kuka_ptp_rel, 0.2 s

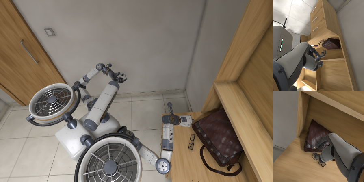R joints 52 87 -30 122 -125 85 -97, 444 -383 234, 36 6 -93, 64 -74 20, 23, tips 15 28 124, 23 65 125, 6 66 125, -9 40 66, -21 39 60. L joints 78 84 -47 111 -33 68 -18, 388 158 376, 47 -86 21, 26 36 90, 6, tips 15 -31 124, 15 -61 125, 6 -44 74, -10 -40 66, -22 -39 60. Torso joints 480. Camera -115 -557 1226, 41 49 -77, 69 -72 -9

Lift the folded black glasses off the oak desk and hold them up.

R: PTP_REL {A1 -3.54, A2 1.11, A3 -2.98, A4 0.20, A5 -5.88, A6 2.64, A7 5.99}
R: GRIP(22.9)
L: PTP_REL {A1 -2.31, A2 -1.07, A3 -1.60, A4 0.03, A5 4.05, A6 -1.00, A7 5.64}
L: GRIP(6.7)
